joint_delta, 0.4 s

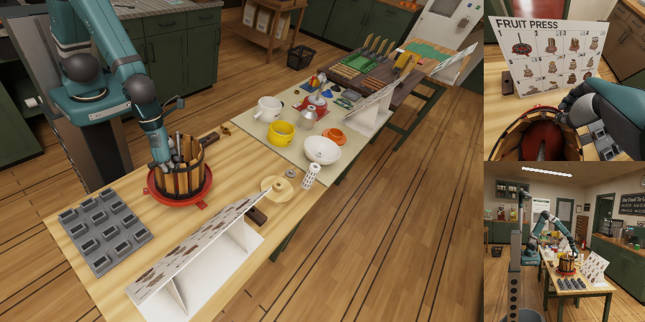R joints 2 14 119 25 54, 542 21 1016, -2 49 -87, 64 -66 -39, 8, tips 15 40 124, 20 62 125, 4 64 125. Torso joints 649. Base. Camera 989 -294 1585, -38 59 -71, 75 65 13

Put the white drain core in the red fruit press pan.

R500498499502500501t500500500i501501501m500499501 B500500500
